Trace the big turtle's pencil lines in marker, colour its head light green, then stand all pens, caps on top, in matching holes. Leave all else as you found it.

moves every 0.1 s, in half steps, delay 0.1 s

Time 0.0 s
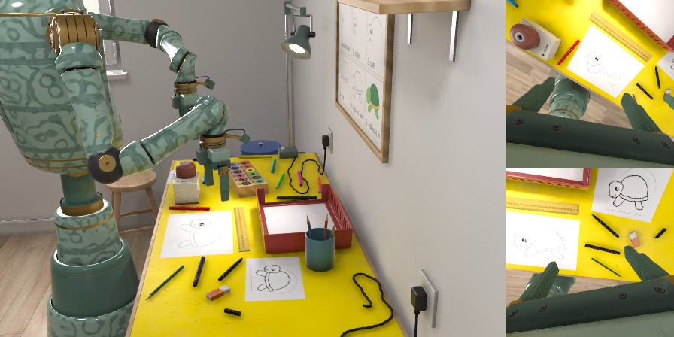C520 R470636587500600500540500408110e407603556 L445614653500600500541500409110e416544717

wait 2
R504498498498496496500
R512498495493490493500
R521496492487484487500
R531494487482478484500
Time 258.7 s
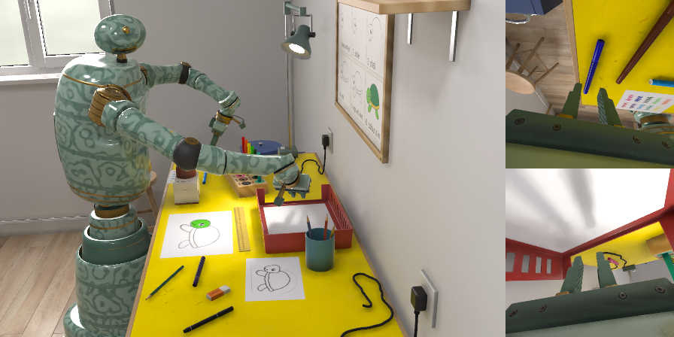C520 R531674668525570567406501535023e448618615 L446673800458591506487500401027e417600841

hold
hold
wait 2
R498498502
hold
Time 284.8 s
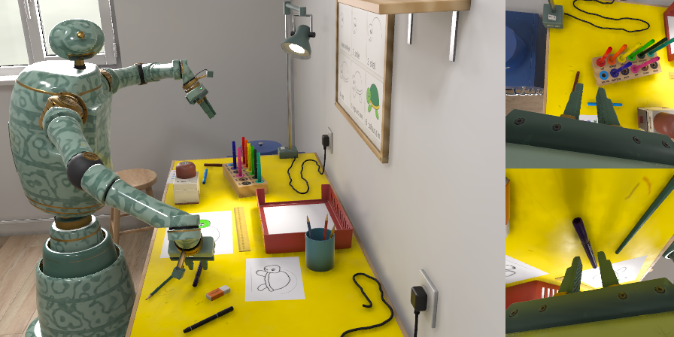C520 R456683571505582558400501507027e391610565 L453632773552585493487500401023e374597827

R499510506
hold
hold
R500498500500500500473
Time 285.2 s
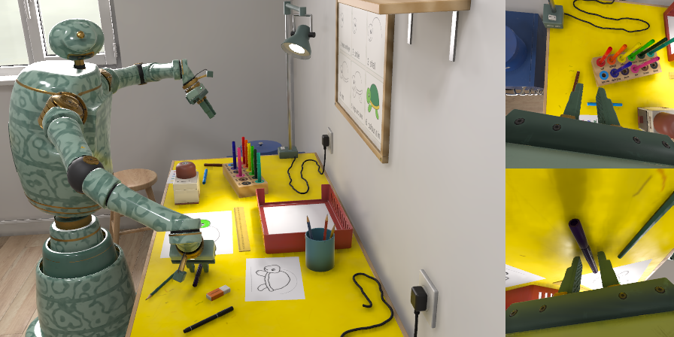C520 R456685573505582557400501507027e391612566 L453632773552585493487500401023e374597827

hold
hold
hold
R498494500
R497472494500500498500
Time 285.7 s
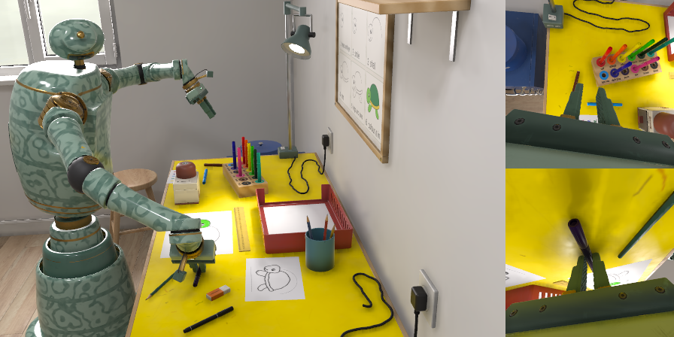C520 R456685573505582557400501507011e391612566 L453632773552585493487500401023e374597827

R499446494499498494500
R500424522496490484500
R504416554495482474500
R505428586495476468500
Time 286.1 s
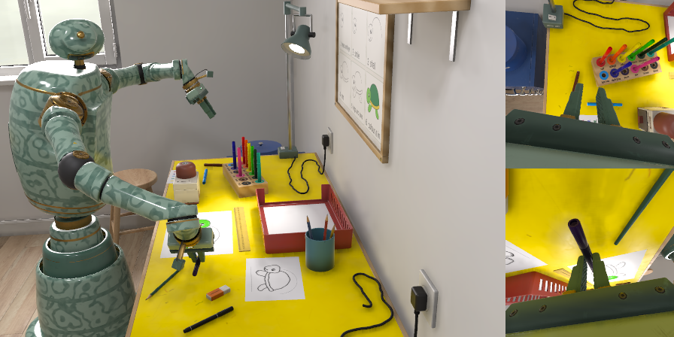C520 R456675574509582556400508504011e385606561 L453632773552585493487500401023e374597827

R506444608492474465500
R506456616492474461500
R507460618490472461500
R507462620488472461500
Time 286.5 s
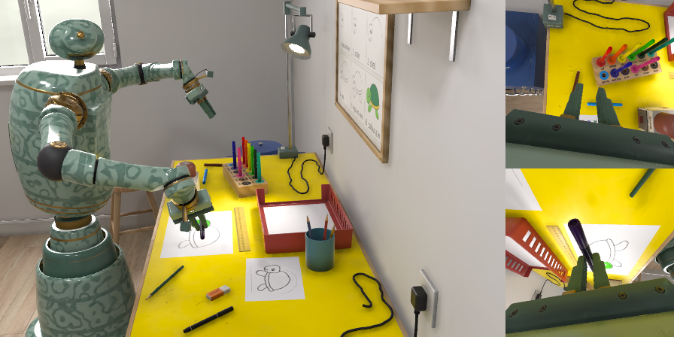C520 R457662596520582553407533484011e376599557 L453632773552585493487500401023e374597827

R509464618486474461500
R507468620484472462500
R507472620484472462500
R507474620482472462500e553520523
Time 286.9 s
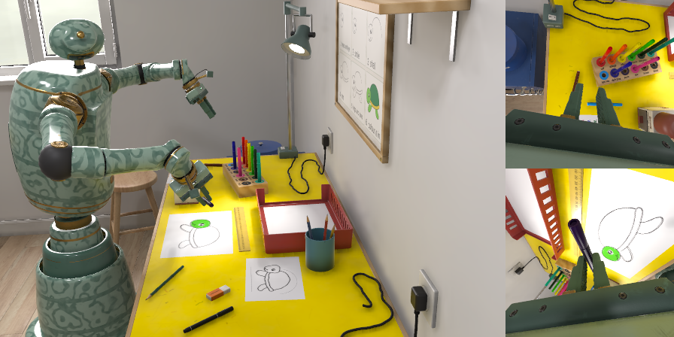C520 R459654622533581549426554461011e379600558 L453632773552585493487500401023e374597827

R507476618478474462500e566524531
R507480620476474462500e577532544
R509482622476474464500
R507486620474476465500
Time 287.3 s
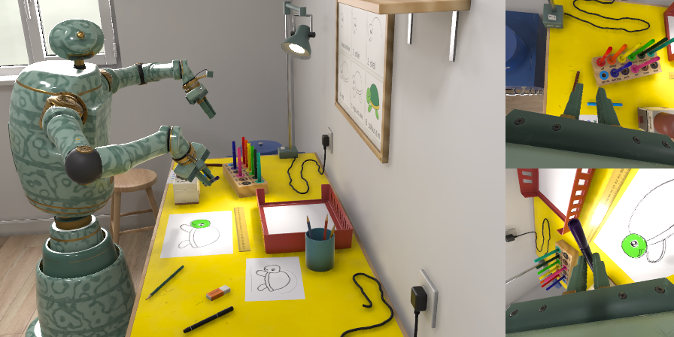C520 R460650649546577544453563438011e393606565 L453632773552585493487500401023e374597827

R507488620472476465500
R507492620472476465500
R507496620470476465500
R507498618468478467500e574514623
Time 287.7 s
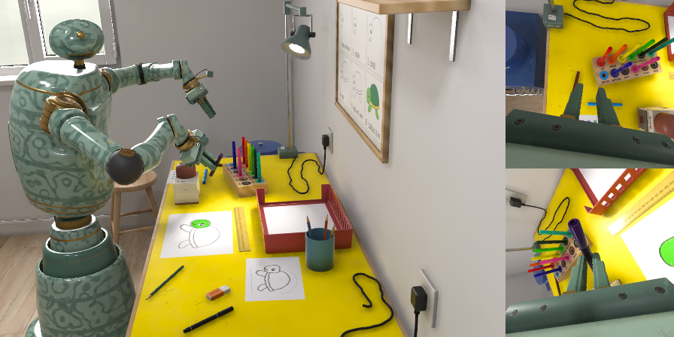C520 R462647676558572538483556419011e413615585 L453632773552585493487500401023e374596827

R505500618467478469500e564504630
R505504618465478470500e549504634
R507510620463480470500e535502639
R509516618463482472500e521498639
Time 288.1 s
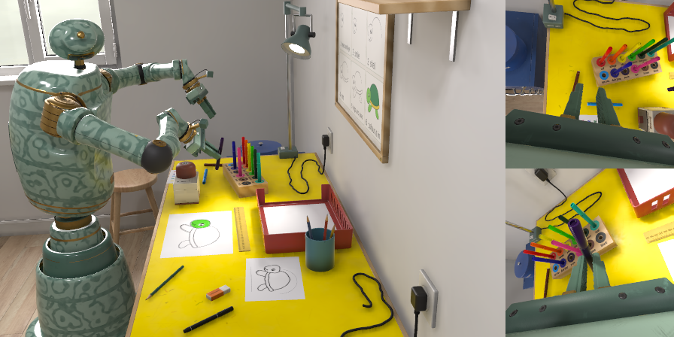C520 R464647702569565531509535407011e427617613 L453632773552585493487500401023e374597827

R514522613465482474500e508494630
R533532597472486481500e498492609
R550538575478490486500e491492587
R551534547487494493500
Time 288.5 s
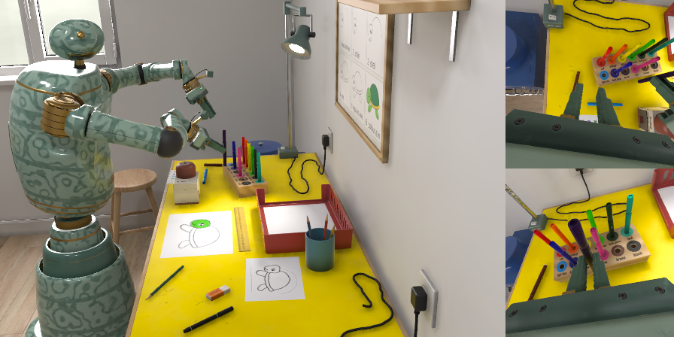C520 R468652728578558523524506403011e429616642 L453632773552585493487500401023e374597827

R545524521496496498500
R527514505498498500500
hold
hold
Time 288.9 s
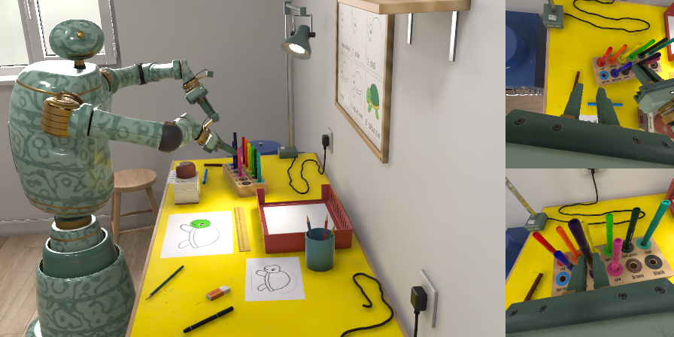C520 R477657735580556522528499404011e428615651 L453632773552585493487500401023e374597827

hold
hold
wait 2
R502502498
hold
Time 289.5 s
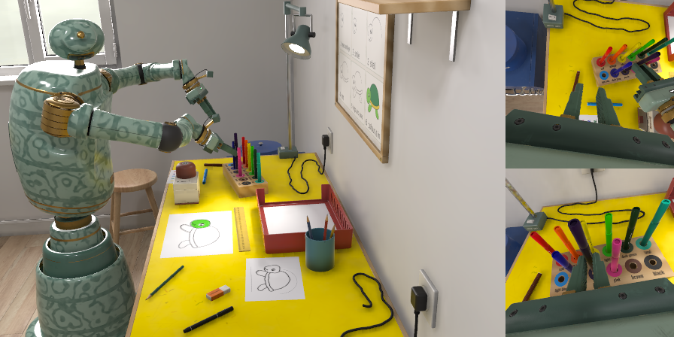C520 R477657734579557522527499404011e428615651 L453632773552585493487500401023e374597827

hold
hold
R496506498
R496514498
R498516500
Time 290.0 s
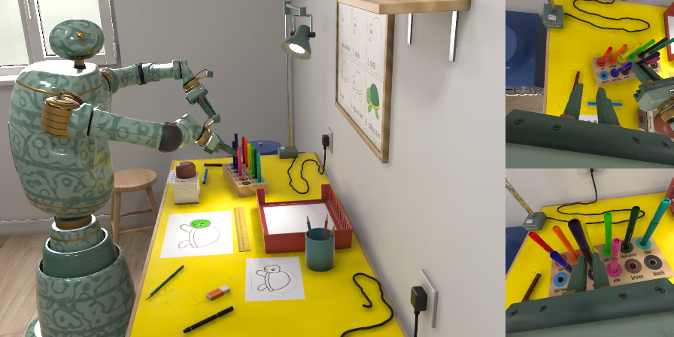C520 R477658734579557522527499404011e428616651 L453632773552585493487500401023e374597827

R498514500
R498508500
R498502500
hold
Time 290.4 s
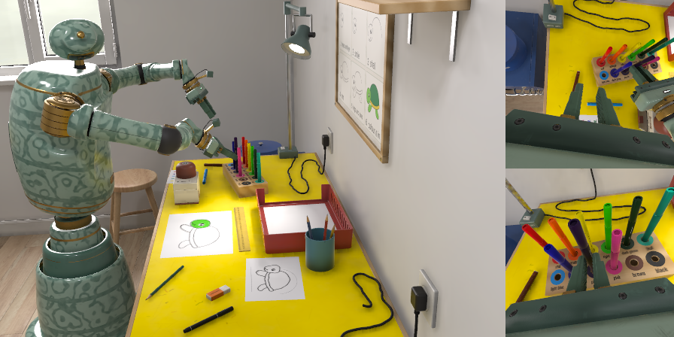C520 R477662734579557522527499404011e427617651 L453632773552585493487500401023e374597827

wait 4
R498496500
hold
hold
hold
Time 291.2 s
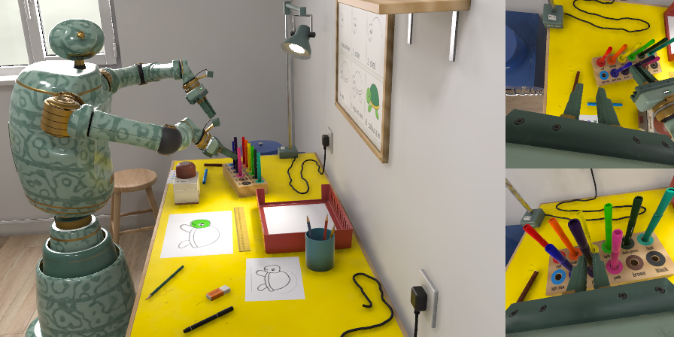C520 R477661734579557522527499404011e427617651 L453632773552585493487500401023e374597827

R500514500
R500528500
R498530500e494510505
R498526500e496506504
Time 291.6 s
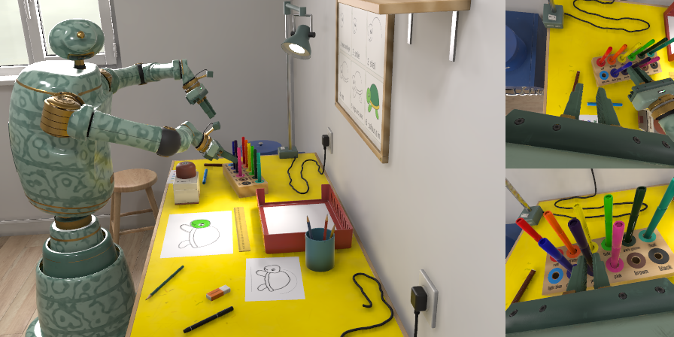C520 R477665734579557522527499404011e426619652 L453632773552585493487500401023e374597827

R498516500
hold
hold
hold
R498500498500500500512 L498498500500500500504
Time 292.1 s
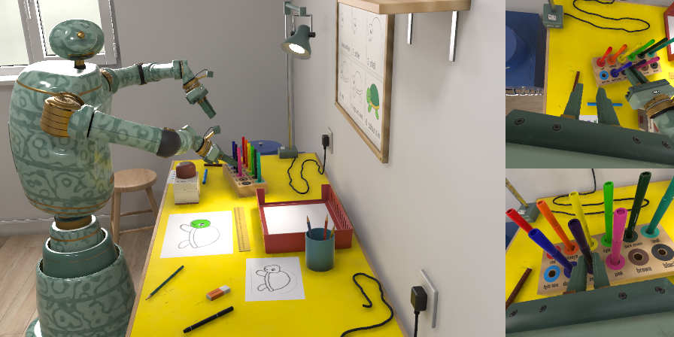C520 R477668735580556522527499404011e426620653 L453632773552585493487500401023e374597827

hold
hold
R500498500
R490486497 L499502506494492501500
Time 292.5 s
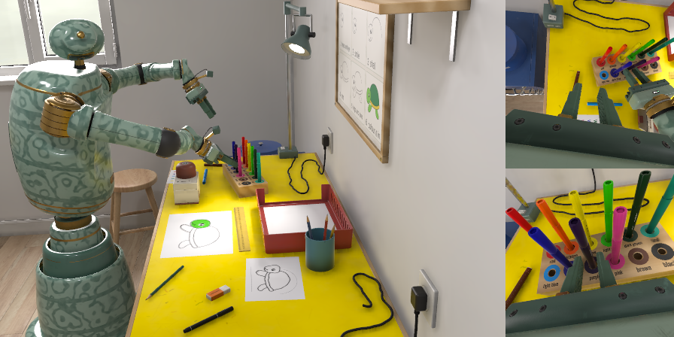C520 R477668734579556522527499404023e426620652 L453632773552585493487500401027e374597827

R473468489500500502500 L496508519486476500500
R461442476 L491516533474460499500
R458418460496500504500e519470454 L489522545462444500500
R462404442493498509500e524456445 L488526554456434501500
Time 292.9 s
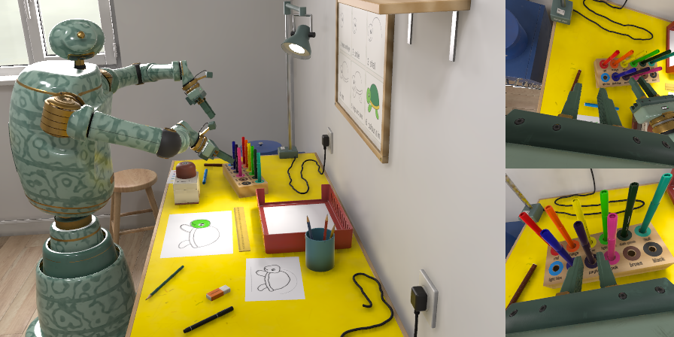C520 R472662732579557522528500404023e427619648 L453634777554584493504489401027e369596828

R474404428491498513500e523450435 L488528556454434501500
R487412415490498515500e518446428 L488528558452434501500
R496420406488498517500e512440422 L488526558452432501500
R501428399486498518500 L486526556452434501500
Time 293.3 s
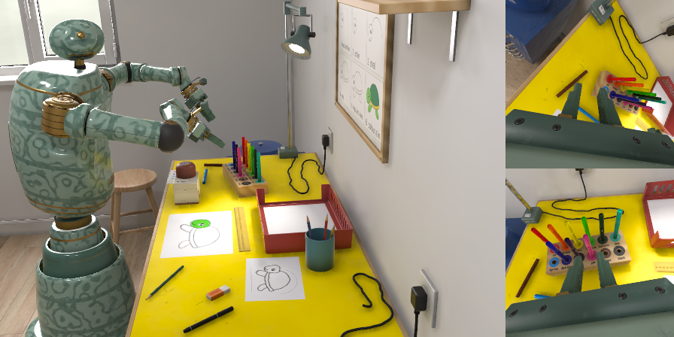C520 R465642717573565520530497405023e432608633 L450640789557582491550457425027e357594831

R504432391484498520500 L488528558450434501500
R504440387484496522500 L488528558450434501500
R504450385484496524500 L488528558450436503500
R503456379484496524500 L488526558448436502500
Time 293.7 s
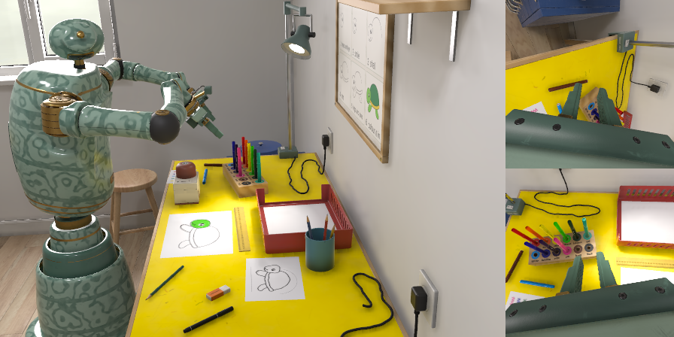C520 R466627694562577515533491406023e431596614 L448646802561579491576439479027e347590832

R501464377484494524500 L488526556448436502500
R501474373485494526500 L486528558446436504500
R502486371487494528500 L486528558446438504500
R502498371487494528500e454500430 L488528556446440502500
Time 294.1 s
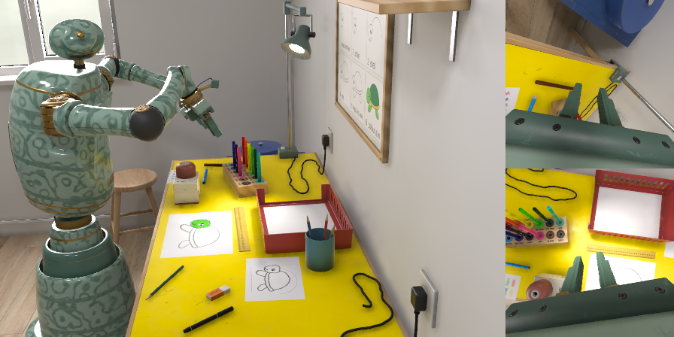C520 R466620667547588508539487409023e424588594 L445653815564576490572445542027e342588831

R500508371487494526500 L488526556446440502500
R500518371487494526500 L488526556446442504500
R501528375487494526500 L490524553448446504500
R501540377487494526500 L491522545456454503500
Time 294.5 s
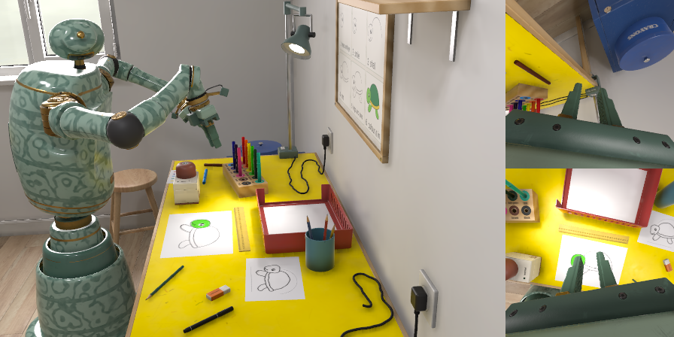C520 R466621639529596502547488412023e413589579 L442659827568573489542474587027e340587831

R499548379489494525500 L493516533468466501500
R500554383491494525500 L496508519482480502500
R500562387490494523500 L497502508494492501500
R499568394490494521500
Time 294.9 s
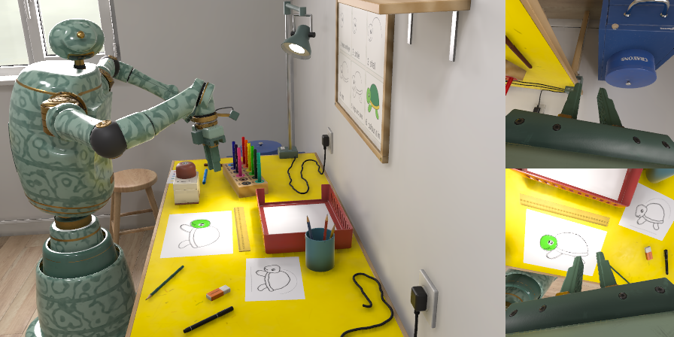C520 R466631613510599495553491416023e405592572 L441663835570571489517499599027e341588831

R499572398490494521500
R499578400492494521500
R500584407494494519500
R499588416494494517500
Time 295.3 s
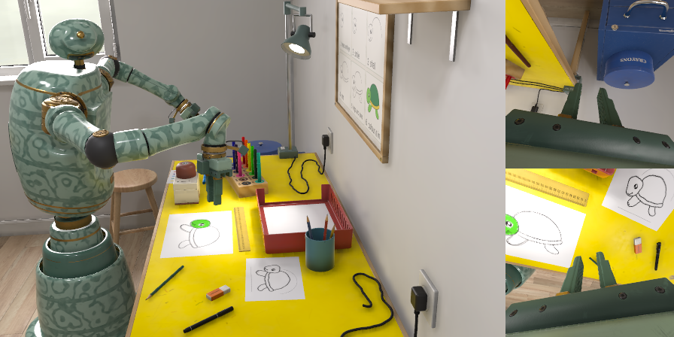C520 R466647590493599489558495419023e402598570 L441663835570571489516499599027e341588831

R500588428494496515500
R500578442495496511500
R500560464497498506500
R500538482496498502500
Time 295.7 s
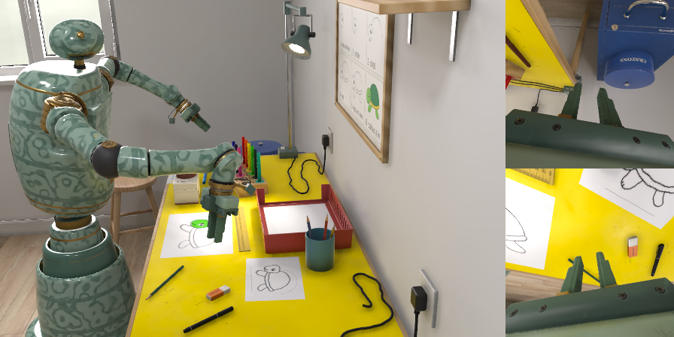C520 R466666574482597486562500421023e405606573 L441663835570571489516499599027e341588831

R501516494
hold
hold
hold
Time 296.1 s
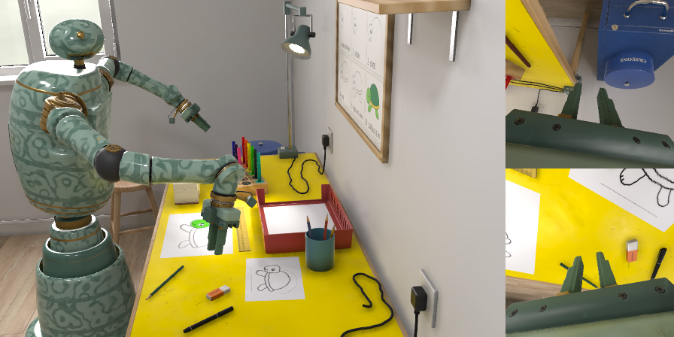C520 R466671571480597484562500422023e406608575 L441663835570571489516499599027e341588831

hold
B500497500
B500488500
B500476500
B500465500
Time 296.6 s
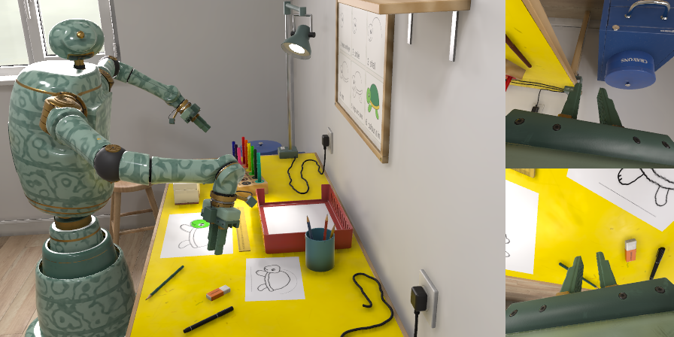C520 R467671570481597484562499422023e406608573 L441663834570571489516500599027e341588829

B500456500
B501450500
B501446500
B500444501
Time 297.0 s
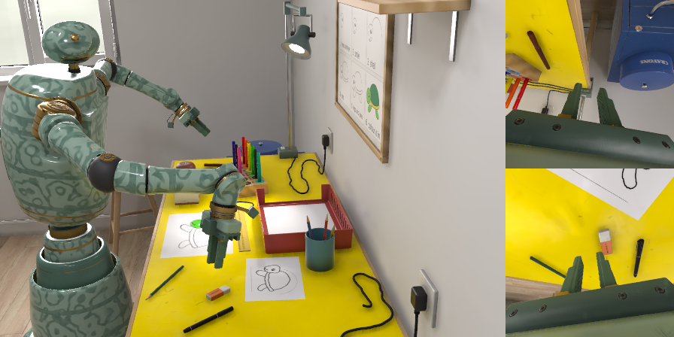C520 R468671551481597484562499422023e407608554 L442663815570571489516499599027e342588811

B500447500
B500453500
B500463500
B500472500
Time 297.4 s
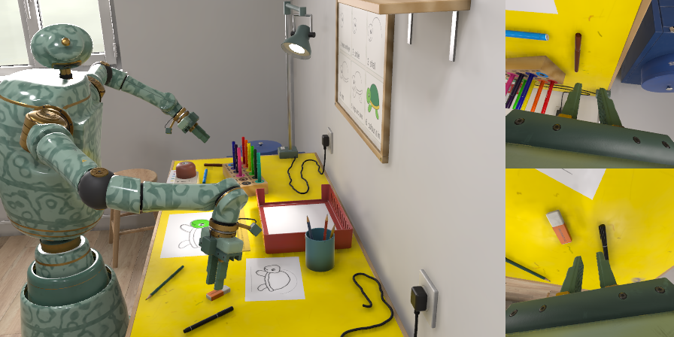C520 R469672527481597484562500422023e408608531 L444662791570571489516499599027e343588788

B500485500
hold
hold
hold
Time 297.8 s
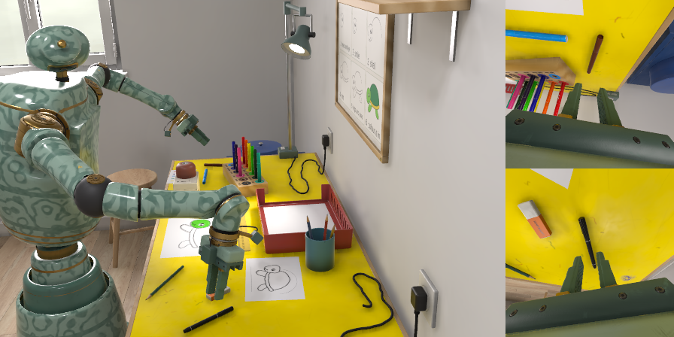C520 R470672520481597484562500422023e409608523 L444662784570571489516499599027e344588780

hold
hold
hold
hold
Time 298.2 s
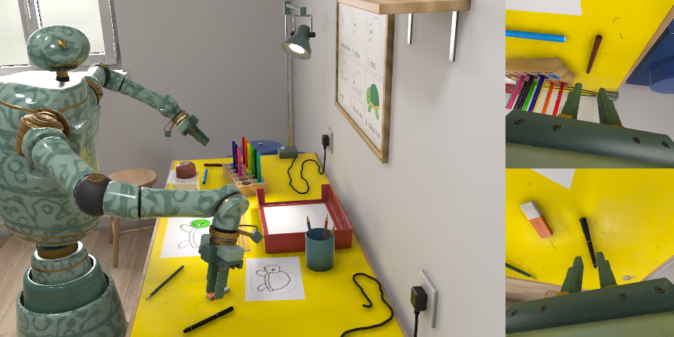C520 R470671520481597484562500422023e409608524 L444663784570571489516499599027e344588780

L504528498
L512556495
L520576496
L526580495
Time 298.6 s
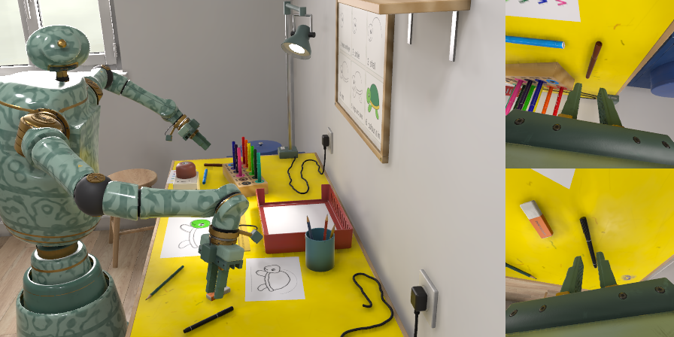C520 R470671520481597484562500422023e409608524 L445669784570571489516499599027e347591780

L532566495500500500500
L534546494
L528530495
L516516498
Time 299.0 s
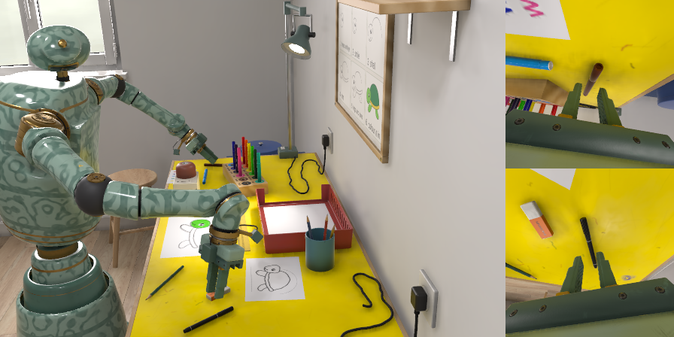C520 R470671520481597484562500422023e409608524 L452683782570571488516500599027e358600780

L506506499
L502502500
hold
hold
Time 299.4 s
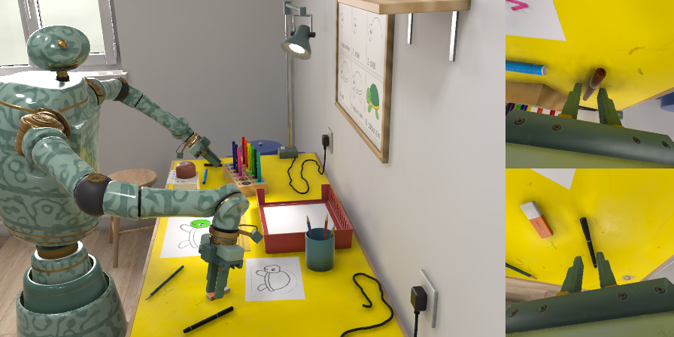C520 R470671520481597484562500422023e409608524 L455686782570571489516500599027e360602779

hold
hold
L498498500
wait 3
L500498500500500500473
hold
